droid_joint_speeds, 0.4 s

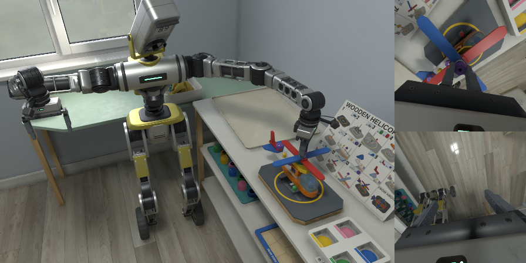R joints 133 82 -104 110 106 -114 31, 330 -399 339, 0 0 -100, 0 -100 0, 110. L joints 95 47 -95 40 93 -92 35, 552 478 203, 0 0 -100, 66 -75 0, 25. Torso joints 394. Base. Camera 1312 -118 917, -80 20 -57, 27 96 -4

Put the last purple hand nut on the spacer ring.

[0.00, 0.00, 0.00, 0.00, 0.00, 0.00, 0.00, 0.00, 0.02, 0.00, -0.05, 0.00, 0.05, 0.02, -1.99, 1.00, -0.002, 0.000, 0.000, 0.000]
